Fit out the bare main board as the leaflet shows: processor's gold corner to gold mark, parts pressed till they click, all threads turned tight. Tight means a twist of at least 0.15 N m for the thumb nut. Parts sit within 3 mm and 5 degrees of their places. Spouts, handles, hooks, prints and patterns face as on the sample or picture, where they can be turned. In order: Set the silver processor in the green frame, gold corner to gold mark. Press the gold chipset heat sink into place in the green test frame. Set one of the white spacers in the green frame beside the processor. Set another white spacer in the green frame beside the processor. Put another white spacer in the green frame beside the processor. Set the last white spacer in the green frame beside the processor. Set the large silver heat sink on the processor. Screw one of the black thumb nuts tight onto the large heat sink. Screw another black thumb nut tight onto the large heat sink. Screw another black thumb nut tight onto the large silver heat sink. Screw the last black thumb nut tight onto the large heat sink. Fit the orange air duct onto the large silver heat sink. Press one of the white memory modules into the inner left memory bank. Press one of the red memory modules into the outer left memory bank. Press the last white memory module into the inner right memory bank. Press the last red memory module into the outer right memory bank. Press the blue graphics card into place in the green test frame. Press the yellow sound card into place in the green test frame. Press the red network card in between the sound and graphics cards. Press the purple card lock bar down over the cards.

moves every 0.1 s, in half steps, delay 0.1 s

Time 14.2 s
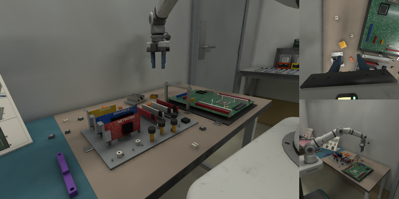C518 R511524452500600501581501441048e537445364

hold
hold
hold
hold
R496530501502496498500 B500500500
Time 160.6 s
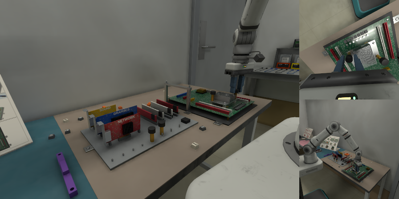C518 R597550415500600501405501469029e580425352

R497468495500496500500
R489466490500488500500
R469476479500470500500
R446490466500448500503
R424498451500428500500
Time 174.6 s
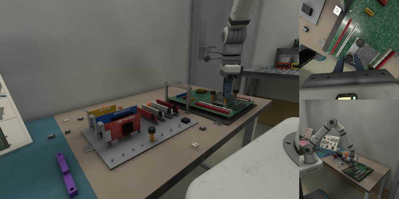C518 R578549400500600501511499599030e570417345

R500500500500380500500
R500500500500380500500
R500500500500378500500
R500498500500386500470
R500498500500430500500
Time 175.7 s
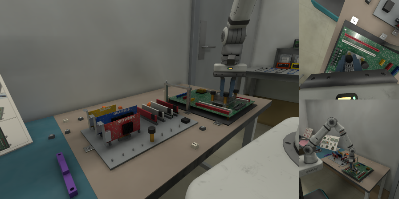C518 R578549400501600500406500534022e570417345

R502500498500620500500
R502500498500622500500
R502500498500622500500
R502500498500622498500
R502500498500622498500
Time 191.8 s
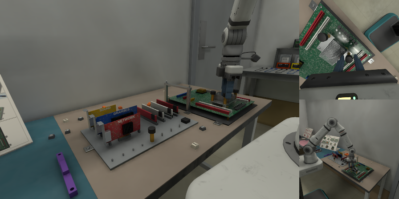C518 R578550400500600501507501400030e571417345

R502500500500382500500
R500500498500382500500
R500498498500382500500
R500498500500382500500
R500500500500382500500
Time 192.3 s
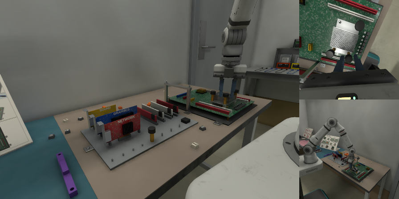C518 R578550400500600501592500461030e571417345

R500500500498382500500
R500500500498382500500
R500500500500382502500
R500500500500382502500
R500500500500382500500
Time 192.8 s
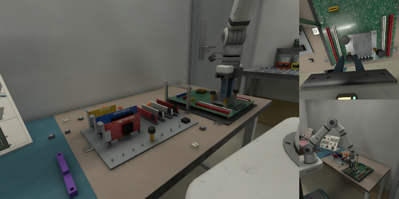C518 R578550400500600500583500556030e571417345

R500500500500382500500
R500500500500382500500
R500498500502382502500
R500498500500382502500
R500500500500390500470
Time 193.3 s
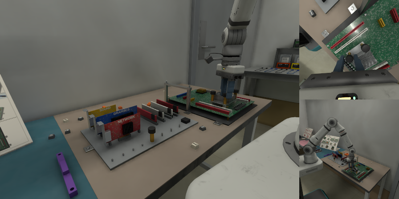C518 R578550400500600500477499597030e571417345

R500500500500430500500
hold
R502498498500496500500
hold
hold
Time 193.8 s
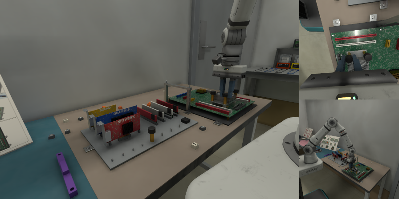C518 R578550400500600500439500579022e571417345

R502498498500550500500
R502498498500600500500
R502498498500620500500
R502498498500622498500
R502498498500622498500
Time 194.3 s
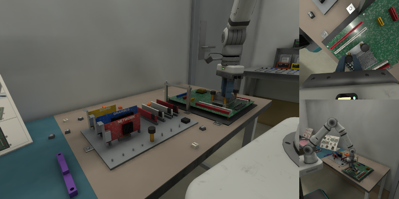C518 R578550400500600500491500600022e571417345

R502498498500620498500
R502498498500620498500
R503498496498620498500
R503498496498620498500
R503498496498622498500
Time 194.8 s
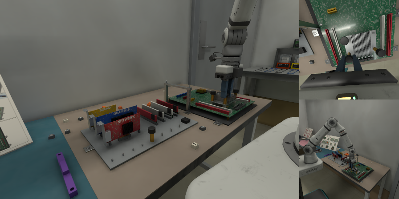C518 R578550400499600501585500553022e571417345

R501498496498622498500
R501498496498620498500
R501498496498620500500
R501498496498620500500
R501498496498620500500
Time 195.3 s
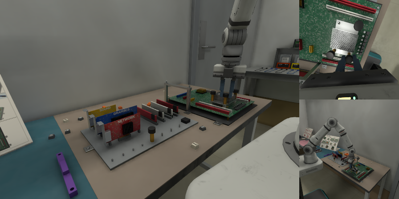C518 R578550400500600502579501438022e571417345

R501498496498622500500
R501498496498622500500
R500498498498620500500
R500498498498620500500
R500498498498620502500
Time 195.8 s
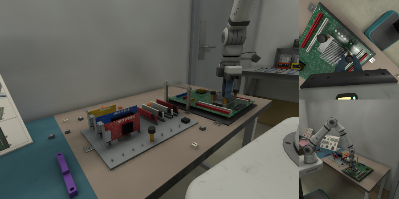C518 R578550400500600502491502400022e571417345

R500498498498620502500
R500498498498612502500
R500498498498578502500
R500498498498540502500
R500498498498516502500
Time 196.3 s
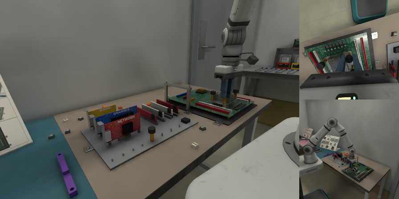C518 R578550400501600501411501455022e570417345

hold
hold
R500498498500502502510
R500498498500502502506
hold
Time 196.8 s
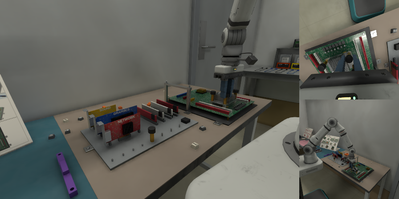C518 R578550400500600501409501458028e570417345

R500500500
hold
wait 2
R500490500
R500478500
R498468498500496500500
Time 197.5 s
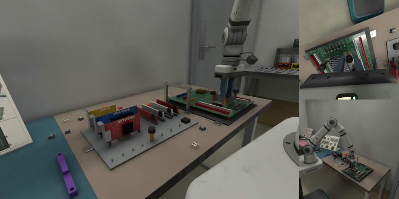C518 R578549400500600501409500459028e571417345

R491464493500490500500
R472474482500476500500
R450490467500458500504
R426498453500438500500
R409500441500424500500
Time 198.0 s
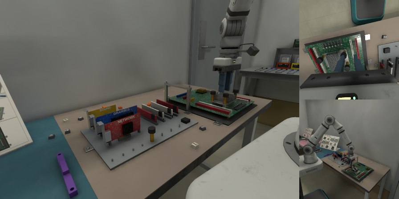C518 R572543396500600501418500443029e567411338

R400498433500414500500
R399498431500412500500
R397500431498412500500
R397500431498410502500
R397500431500410502500
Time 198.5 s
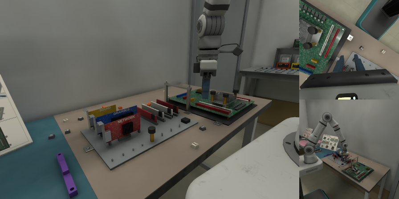C518 R546543378501600501482501402032e553406329

R397500431500410502500
R397500431500410502500
R396500433498412502500
R398500433498414500500
R404504436500420502500
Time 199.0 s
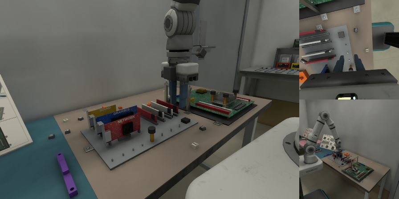C518 R518543360500600501561501421032e539403320

R422520449500434502500
R446532464498452502500
R468532481498474502500
R487524492500490502500
R496512497
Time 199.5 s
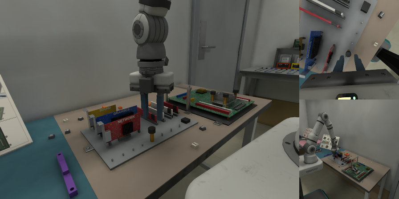C518 R501548348500600501593500462032e527406318

R500504500500500500500
hold
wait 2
R500502500
R500506500
R500516500
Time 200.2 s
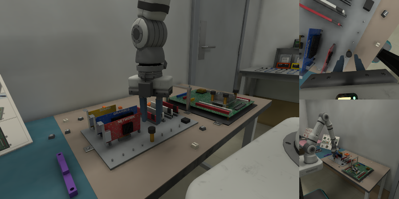C518 R500550348499600501593501464032e526407319

R500526500
R500530500
R498530500
R500520500
R500510500
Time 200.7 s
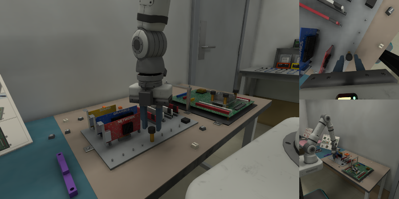C518 R500557348499600501593501464032e522411323

hold
hold
R500500500500500500486
hold
hold
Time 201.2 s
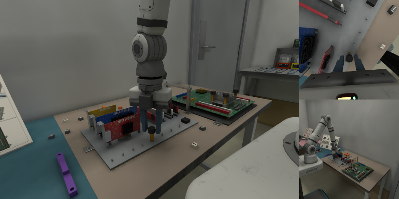C518 R500558348499600501593501464028e521412324

hold
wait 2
R500492500500500500495
R502478502500498500500
R507448507500492500500
R516420514500484500500
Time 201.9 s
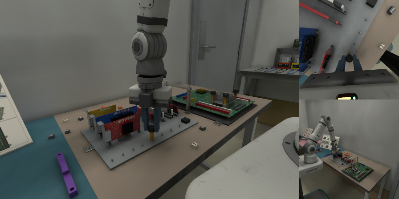C518 R499557348499600501593501465022e522411323

R540410534500462500500
R563416555500438500500
R581442574498420500500
R590470581498408500500
R595490586500402500500
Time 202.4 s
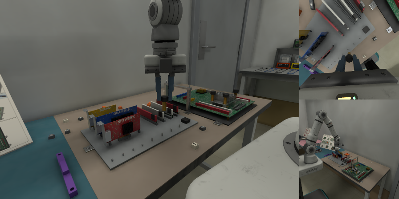C518 R512536359499600500600501508022e540401315

R599498589500400500500
R601500589500400498500
R601502589502398498500
R601502589502398500500
R601502589500398500500
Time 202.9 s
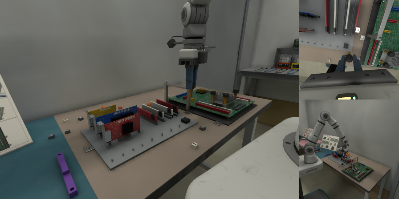C518 R538534382499600499554501584022e551404326

R600502591502398498500
R600502591502398498500
R600502591502400500500
R600504591502400500500
R597510586502402500500
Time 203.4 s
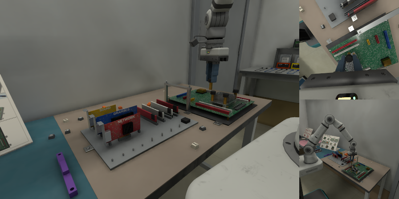C518 R565534406500600500463500593022e563412339

R590520579502408500500
R570540564502428500500
R548554545502450500500
R525548524502472500500
R509532509
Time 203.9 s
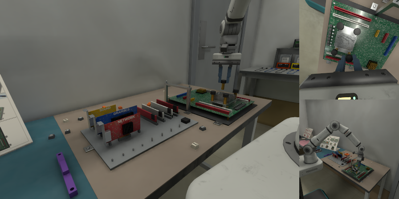C518 R586541425500600501411500545022e574425353

R502514502500498498500
hold
hold
hold
hold
R500500500
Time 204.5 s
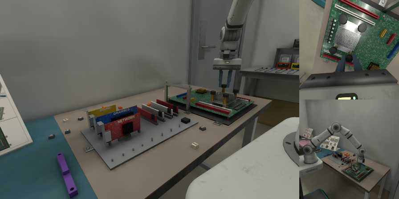C518 R588546426501600501409500540022e575428355

R500502500500500502500
R498504500
R498506500
R500506498
R500506498
R500506500
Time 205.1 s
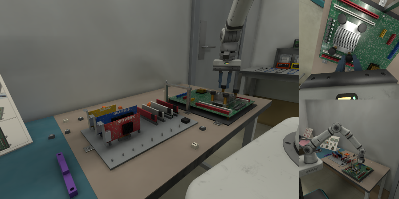C518 R587547426500600501409500540022e575429356

R500508500
R500506500
hold
hold
R500504500500550500500
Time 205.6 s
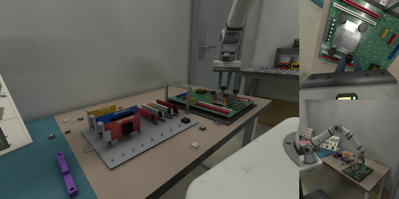C518 R587548426500600501409500540022e575430357

R500504500500600500500
R500504498500620500500
R500504498500622500500
R500504498500622500500
R500504498500620500500
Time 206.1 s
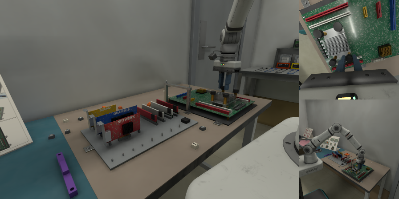C518 R587548426500600501455499589022e575430356

R500504498498622500500
R500504498498622500500
R500504498500622500500
R500504498498622500500
R500504498498622502500
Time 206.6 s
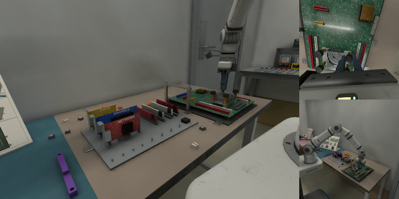C518 R587548426500600502569499572022e575429356

R500504498500622502500
R500504498498622502500
R500504498498622502500
R500504498500622502500
R500504498500622502500
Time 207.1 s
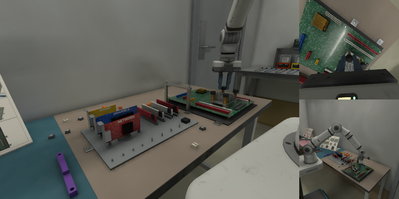C518 R587548426500600501595500469022e575430356

R500504498500622502500
R500504498500622502500
R500504498500622502500
R500504498500622502500
R500504498500622502500
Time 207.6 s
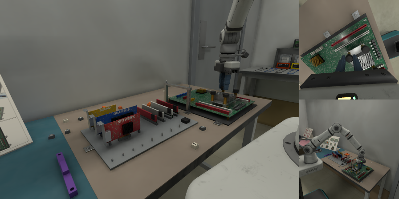C518 R587548426501600501524501403022e575430357

R500504498500622502500
R500504498500622502500
R500504498500622500500
R500504500500622500500
R500504500500614500510
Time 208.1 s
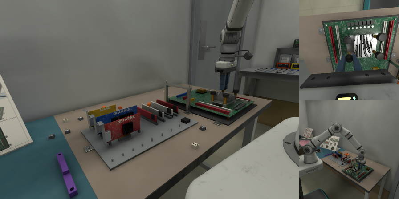C518 R587548426500600501416501445022e575430357

R500504500500572500508
hold
R500504500500506500500
R500500498500494500500
R500498498500450500500
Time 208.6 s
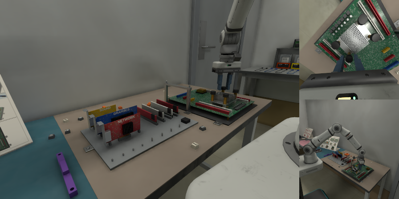C518 R587549426500600501400500497030e575430357

R500498500502404500500
R500500500502384500500
R500500500500380500500
R500500500500380500500
R500500500500380500500
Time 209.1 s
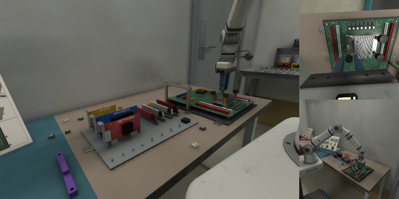C518 R587549426500600501433501425030e575430357

R500500500500380500500
R500500500500378500500
R500500500500378500500
R500498500500380500500
R500498500500380500500
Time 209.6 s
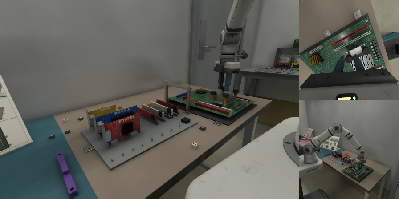C518 R587549426500600501539501408030e575430357

R500500500500380500500
R500500500500380500500
R500500500500378500500
R500500498500378500500
R500500498500380500500
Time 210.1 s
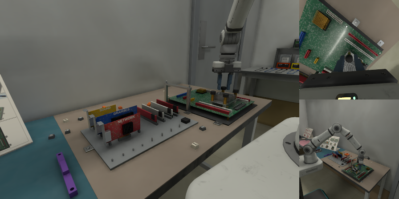C518 R587549426500600501600500495030e575430357

R502500500502380500500
R502500500502380500500
R500500500500380500500
R500498500500378500500
R500500500500378500500
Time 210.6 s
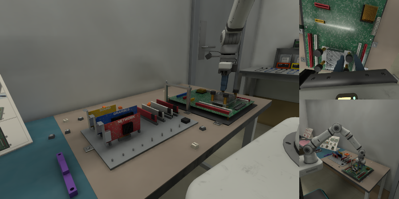C518 R588549426500600501548499588030e575430357

R500500500500380500500
R500500500500380500500
R500500500502380500500
R500500500502380500500
R500498500500388500470
